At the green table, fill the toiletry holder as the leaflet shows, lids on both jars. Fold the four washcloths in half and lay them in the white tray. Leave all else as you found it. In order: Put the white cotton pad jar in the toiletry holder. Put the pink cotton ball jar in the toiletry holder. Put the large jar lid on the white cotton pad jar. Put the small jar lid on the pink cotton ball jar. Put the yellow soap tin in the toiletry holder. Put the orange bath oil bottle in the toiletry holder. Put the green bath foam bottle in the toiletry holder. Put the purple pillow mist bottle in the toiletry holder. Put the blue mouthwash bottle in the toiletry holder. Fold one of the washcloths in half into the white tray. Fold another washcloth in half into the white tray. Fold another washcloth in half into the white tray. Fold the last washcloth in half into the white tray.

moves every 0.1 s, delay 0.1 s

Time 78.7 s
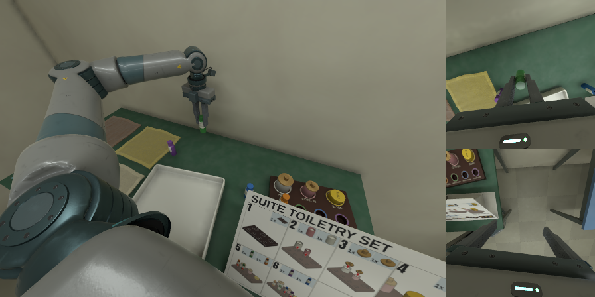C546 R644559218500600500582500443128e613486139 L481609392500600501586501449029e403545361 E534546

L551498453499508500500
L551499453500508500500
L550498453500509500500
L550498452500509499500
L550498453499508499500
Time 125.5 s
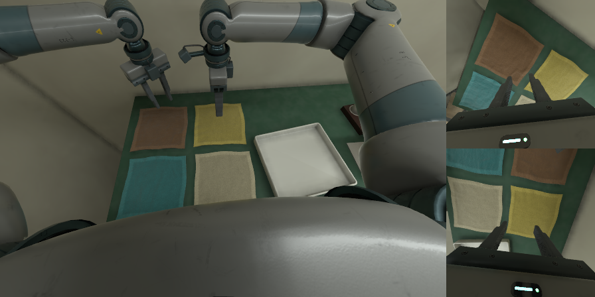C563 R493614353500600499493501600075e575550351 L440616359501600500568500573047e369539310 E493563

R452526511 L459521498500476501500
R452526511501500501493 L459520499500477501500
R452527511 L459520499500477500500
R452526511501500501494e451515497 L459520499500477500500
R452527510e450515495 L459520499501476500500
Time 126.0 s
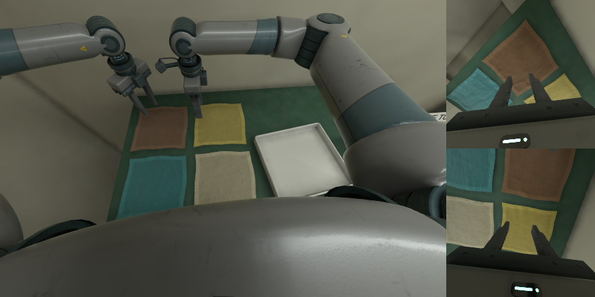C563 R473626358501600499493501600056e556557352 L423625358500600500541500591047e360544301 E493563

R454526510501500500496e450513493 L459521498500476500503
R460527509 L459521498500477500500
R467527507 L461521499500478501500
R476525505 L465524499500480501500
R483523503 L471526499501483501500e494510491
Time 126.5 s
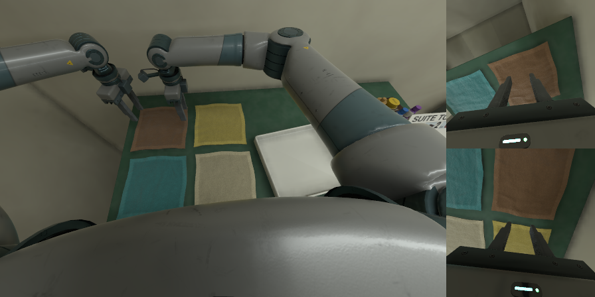C563 R456637361501600499493501600052e539563349 L406634358501600500509500600050e354549293 E493563

R487522502 L480528499501488500500
R490522501501500501497 L486528499501492500500
R492523500501501501497 L492528499500495500500
R494523499 L495527499
R496520499 L499525499
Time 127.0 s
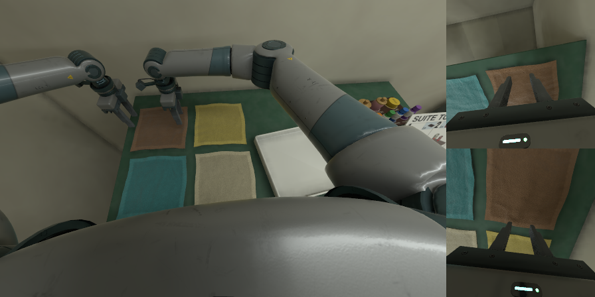C563 R450648363501600500494500600049e533569346 L398647358501600500494500600050e353554291 E493563

R498517498 L500520499
R499511499 L501513499
R500505499 L501506499
hold
hold
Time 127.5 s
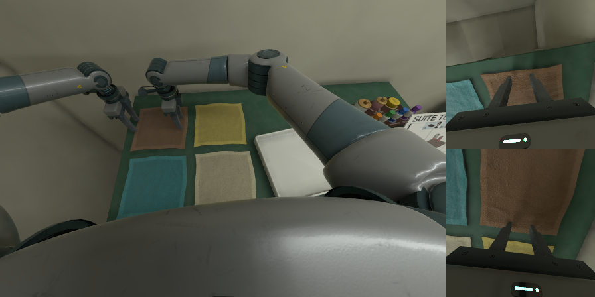C563 R449652362500600500494500600049e532572345 L398652358501600500494500600050e354556291 E493563

hold
hold
hold
R502499499 L502498499
R503499499 L503498499
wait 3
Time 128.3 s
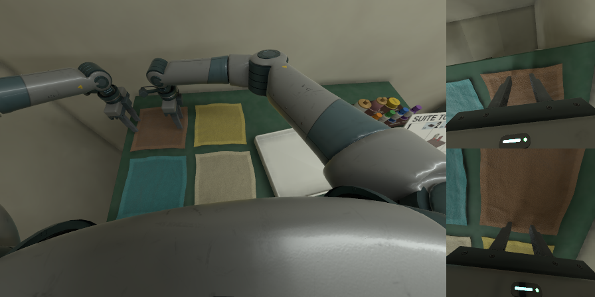C563 R450653362500600500494500600049e533572345 L399652358501600500494500600050e354556291 E493563

hold
R502503499 L502504501
R504508499 L503508502
R505513499 L505513503
R505514500e499506498 L505514503
R503512500 L504512502
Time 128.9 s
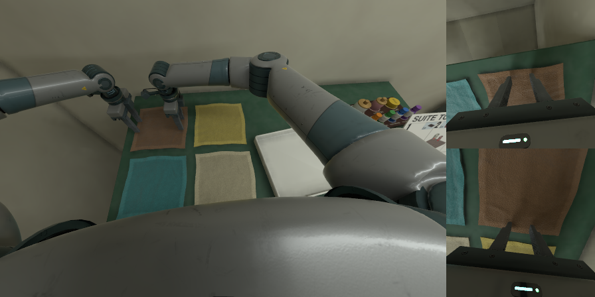C563 R451657362500600500494500600049e533574345 L400657360501600500494500600050e355558293 E493563

R502509500 L502509501
R501506499 L501506500
R502505499 L501505500
R501505499 L501505499
R501505499 L501505499
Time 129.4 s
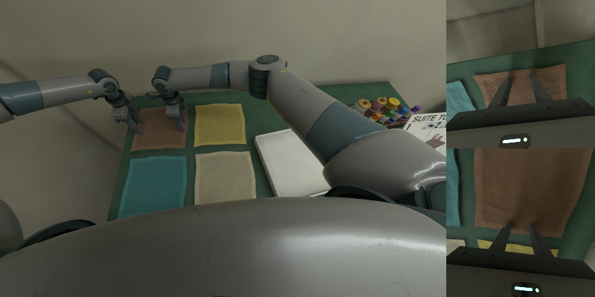C563 R451660363500600500494500600049e533575345 L400660360501600500494500600050e356560294 E493563

hold
hold
R501501499500499500493 L501502499500500500492
hold
hold
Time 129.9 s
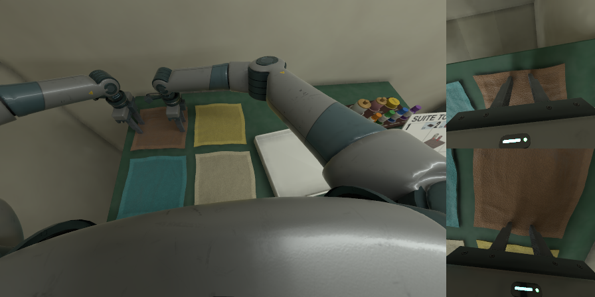C563 R451660363500600500493500600043e532576345 L400660360500600500494500600044e356561294 E493563

hold
R501501499500500500492 L501501499500500500492
hold
R501501499500500500492 L501501499500499500490
hold
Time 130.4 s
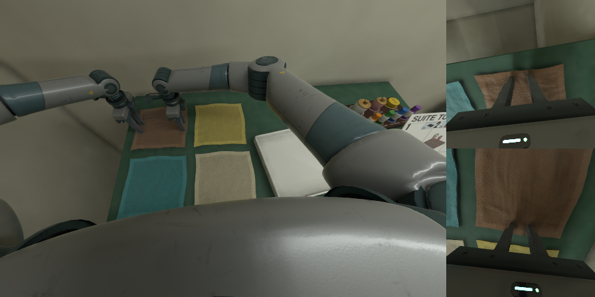C563 R451660363500600500493500600029e532576345 L400660360501600500493500600028e356561294 E493563

R501501499500500500492 L501501498500500500493
hold
R501501499500500500492 L500502498500500500490
hold
R502501499500500500492 L500502499500500501493
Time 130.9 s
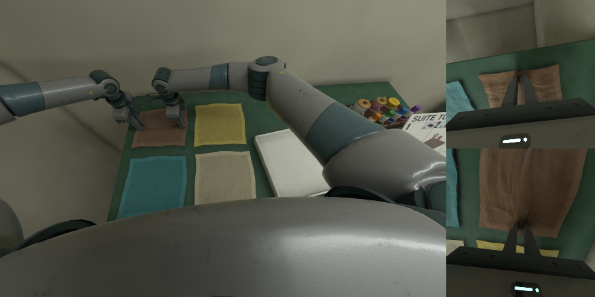C563 R451660363500600500493500600010e532576345 L400660360501600501493499600010e356561294 E493563

hold
R502501499500500500495 L500502498499500501495
R502501499500500500495 L500502498499500500495
R502501499500500500495
hold
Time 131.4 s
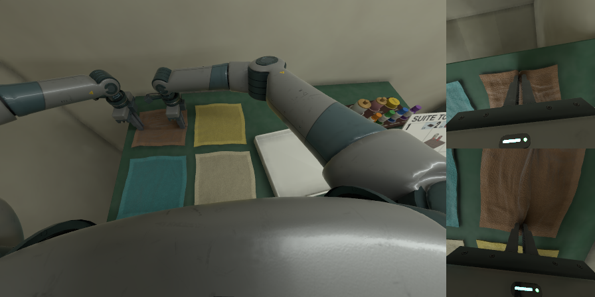C563 R451660363500600501493499600008e532576345 L400660360500600500494500600009e356561294 E493563

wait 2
R502496499 L500497498
R502490499 L500491498
R502482499500501500500 L500482498
R502475499 L500474499
R502469499500501500500 L500469499
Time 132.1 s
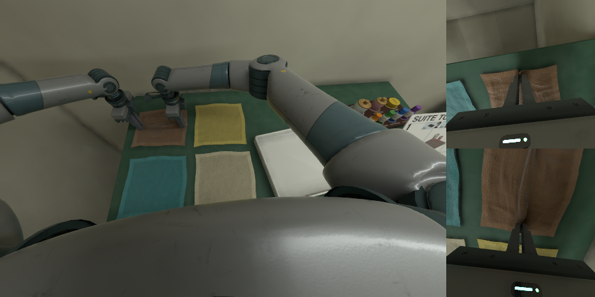C563 R451657362500600500493500600006e534573345 L400657360501600500494500600008e355559293 E493563

R501467499 L500467498e498484500
R502467499 L500467499
R502467499 L500467499500501500500
R502468499500501500500 L500467499
R502467499e499480504 L500467499
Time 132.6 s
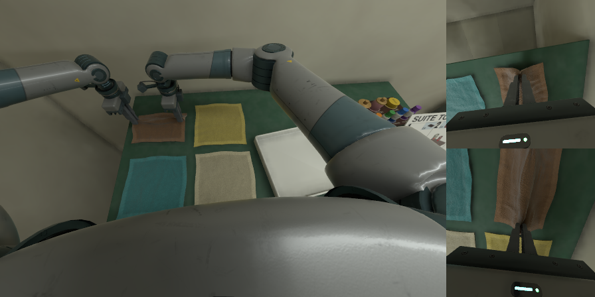C563 R451645362500600500494500600006e535567347 L400645360501600500494500600008e353552292 E493563

R502467499 L500467499
R502467499 L500467499500501501500
R502467499 L500466499
R502467499500501500500 L500467499
R502468499 L500468499
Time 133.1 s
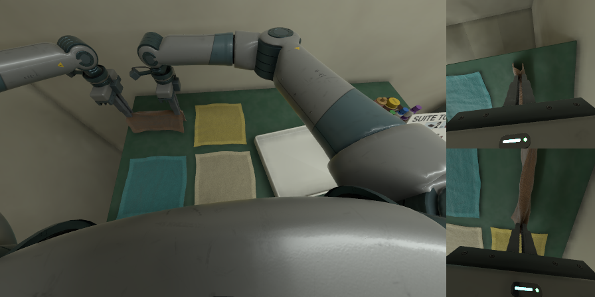C563 R451631362500600500495499600006e536559349 L400631360501600500495500600008e352547290 E493563

R502470499 L500470499
R502474499500501499500 L500474499e501488501
R502480499 L500479499e501489501
R502488499
L500493499
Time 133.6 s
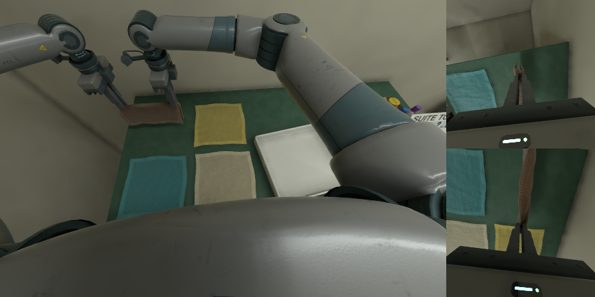C563 R451621362500600500496500600006e536553349 L400621360501600500495500600008e352542289 E493563

hold
R502499499
hold
hold
hold
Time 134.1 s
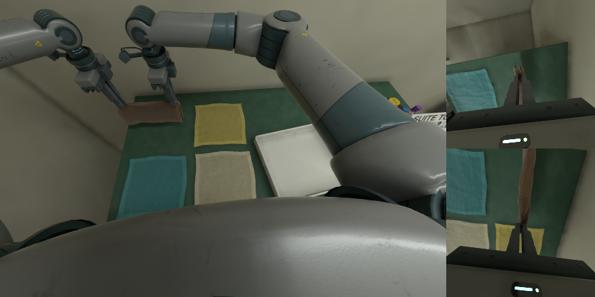C563 R451620362500600500496500600006e536553349 L400620360501600500495500600008e352542289 E493563

hold
hold
hold
hold
hold
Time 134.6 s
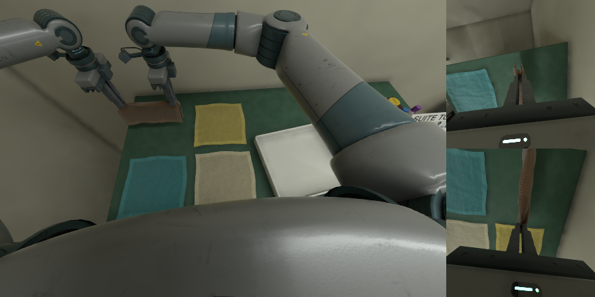C563 R451620362500600500496500600006e536553349 L400620360501600500495500600008e352542289 E493563

hold
hold
hold
hold
hold
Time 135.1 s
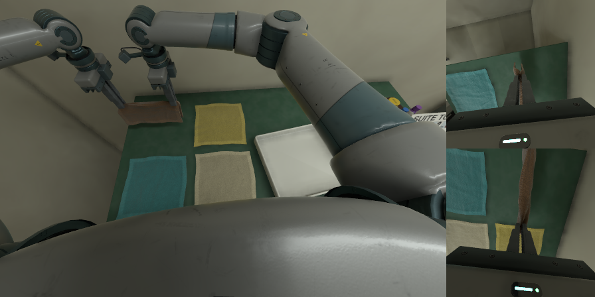C563 R451620362500600500496500600006e536553349 L400620360501600500495500600008e352542289 E493563

hold
hold
hold
hold
hold
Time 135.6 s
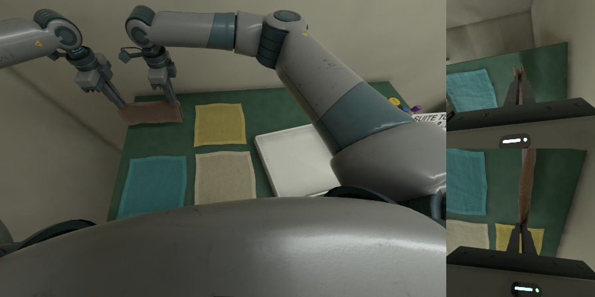C563 R451620362500600500496500600006e536553349 L400620360501600500495500600008e352542289 E493563

hold
hold
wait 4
B498499500
B490494500
B477486499
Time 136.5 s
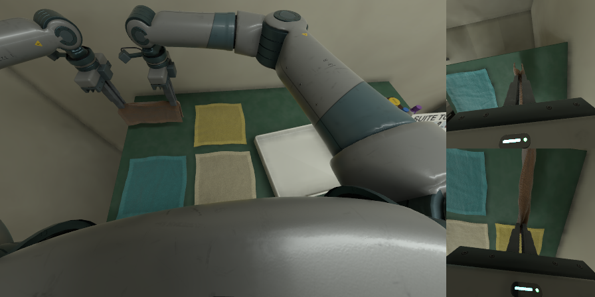C563 R451620362500600500496500600006e537553348 L400620360501600500495500600008e353541288 E493563

B463478498
B455472497
B452471497
B456473498
B465479498
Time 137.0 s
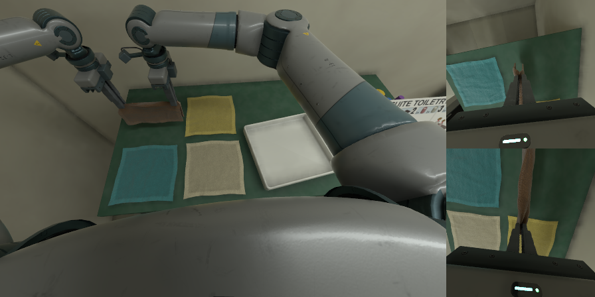C563 R451619362500600501496499600006e537553348 L400619360500600501495499600008e352542288 E493563

B480488499
hold
hold
hold
L501499498
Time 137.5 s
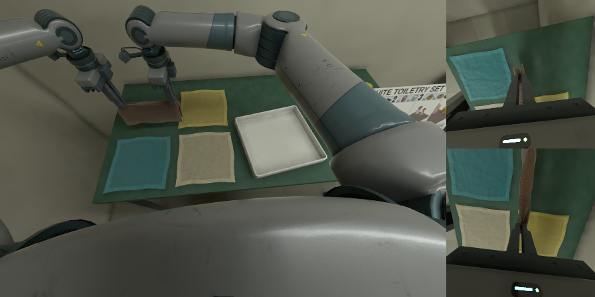C563 R451620363500600500496500600006e536553349 L399620360501600500495500600008e352542289 E493563

hold
hold
hold
hold
hold
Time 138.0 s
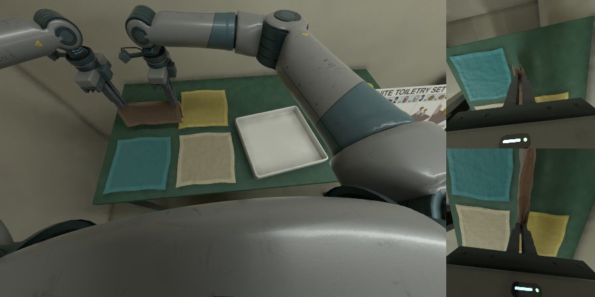C563 R451620362500600500496500600006e536553350 L400620360501600500495500600008e351542290 E493563

hold
hold
hold
hold
R501499499500500500500 L501499499500500500500
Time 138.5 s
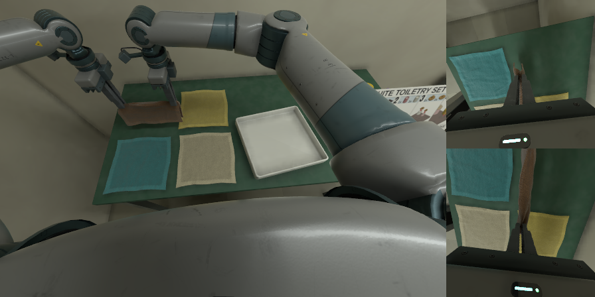C563 R451620362500600500496500600006e536553349 L400620360501600500495500600008e352542289 E493563

hold
hold
hold
hold
hold
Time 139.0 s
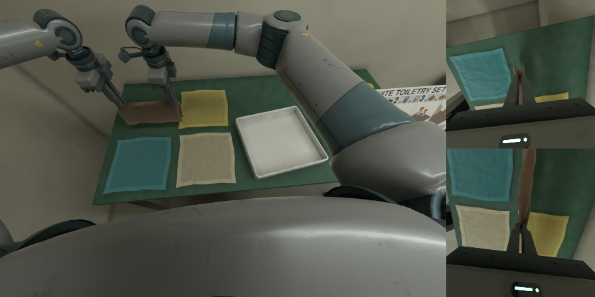C563 R451620362500600500496500600006e536553349 L400620360501600500495500600008e352542289 E493563

hold
hold
hold
hold
hold
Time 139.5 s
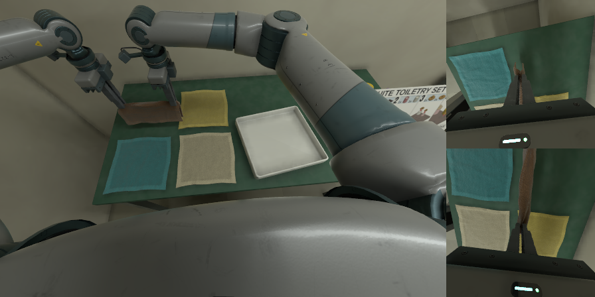C563 R451620362500600500496500600006e536553349 L400620360501600500495500600008e352542289 E493563

hold
hold
hold
hold
hold
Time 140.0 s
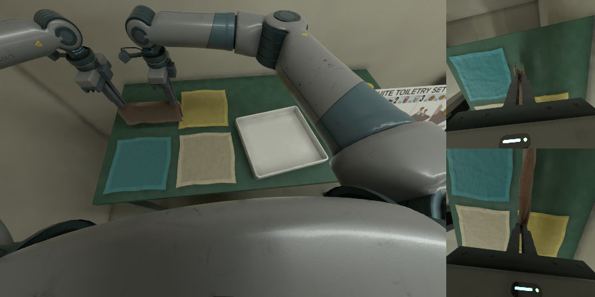C563 R451620362500600500496500600006e536553349 L400620360501600500495500600008e352542289 E493563

hold
hold
hold
hold
hold
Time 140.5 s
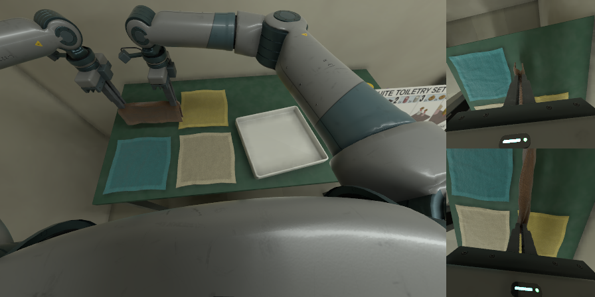C563 R451620362500600500496500600006e536553349 L400620360501600500495500600008e352542289 E493563

hold
hold
R506499498 L505498498
R512499497 L511498496
R521499495500499500500 L520498494500499501500
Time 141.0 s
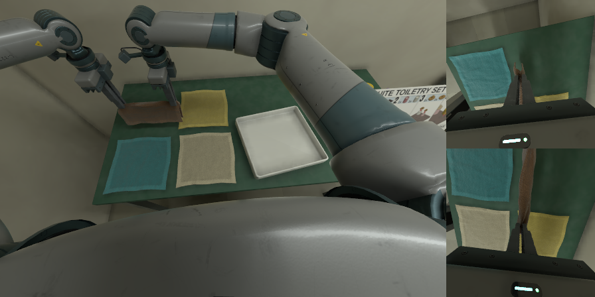C563 R452620362500600500496500600006e537553350 L401620359501600500495500600008e352542290 E493563

R528498494 L527498492
R536498492499498500500 L536498489499498500500
R542498490 L541498488
R547498489498498499500 L546498486499498500500
R549498489 L549498485499498500500
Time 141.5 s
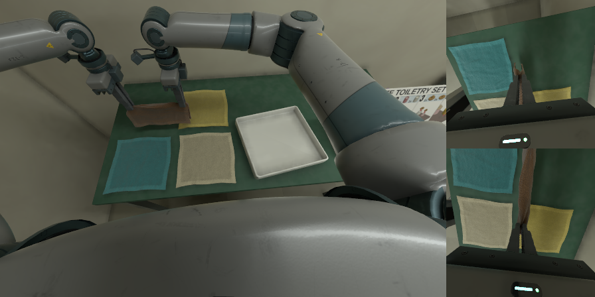C563 R464619359499600500494500600006e551554352 L412620356501600500494500600008e355542295 E493563

R550498489498498499500e546499502 L550498485498498500500e519498525
R550499488 L551498484498498500500e522496526
R551498488499498499500 L551498484498498500500
R551498488499498499500 L551498484499498500500
R551498488499497499500 L551498484499498500500
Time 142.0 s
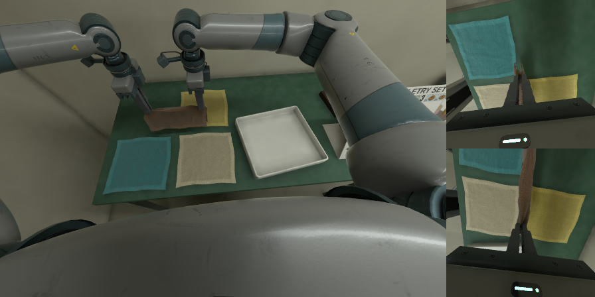C563 R483619355500600498492502600006e570554352 L432619350501600498491502600008e364540305 E493563

R550498488498497499500 L551498485499498500500
R550499488 L551498485498498500500
R550498489498498500500 L551498485498498500500
R551499488 L551499484498498500500e533497527
R551498488498498499500 L551499484499497500500e536499527
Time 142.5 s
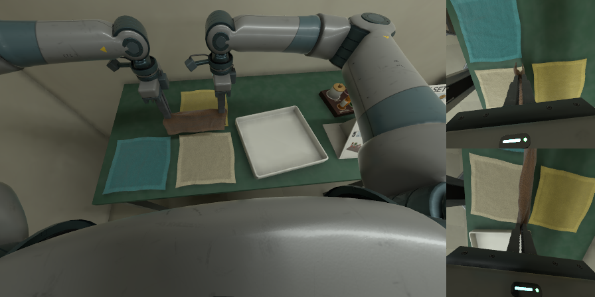C563 R503618351500600496488504599005e590554348 L452618345501600496488504599008e376540316 E493563

R550498488499498499500 L550498484e538498526
R550498488499498499500 L550498484499498500500e538502525
R549499489499498499500 L550499484499498499500e541502524
R550498489498498499500 L550498484498498499500e543502523
R549498489498497499500 L550499484498497499500e542501521
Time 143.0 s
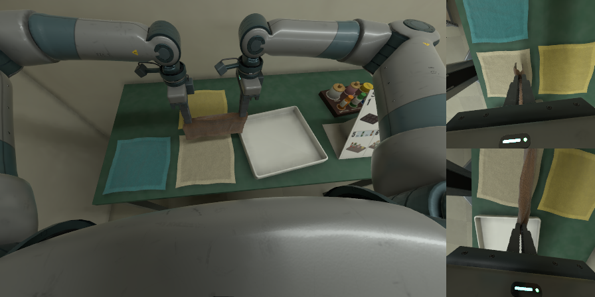C563 R523619347500600495486505599005e609554340 L472619339501600495485505599008e391540326 E493563

R549498488 L550498484
R549498488499498499500 L550498484499498500500
R549498488499498499500e543495470 L550498484499498500500
R549498488499498499500 L550499485499498500500
R549498489499498499500 L550499485499497500500
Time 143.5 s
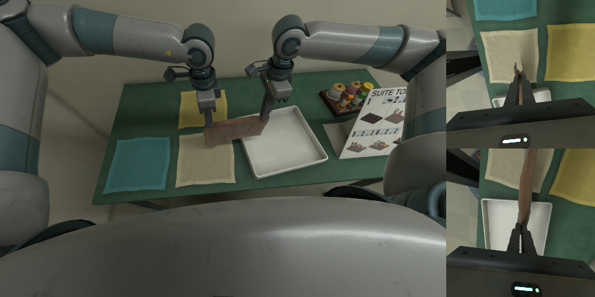C563 R543618342501600493483507598005e627553328 L492618333501600493483507598008e409539333 E493563

R549498489499498499500 L549499484
R548498489499497499500 L549498484499498499500
R548498488 L549499484498498499500
R549499489499498499500 L549499485498497499500
R549501491498498499500 L550501487
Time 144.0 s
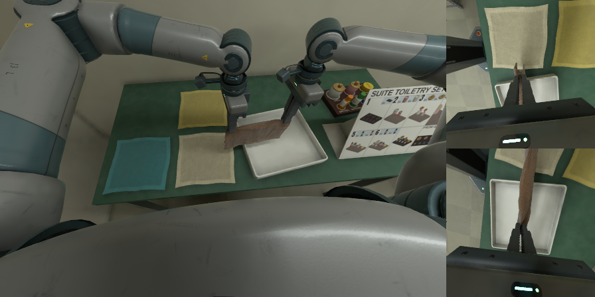C563 R563618338501600492480508598005e643552312 L512618328502600492480508598008e429541337 E493563

R549503494497498499500 L550502490498498500500
R548505498497498499500 L549505494497498499500
R546507502497498499500 L547507498497498499500
R540508505498498499500 L541509501497498499500
R534508506498498498500 L534509503497498499500
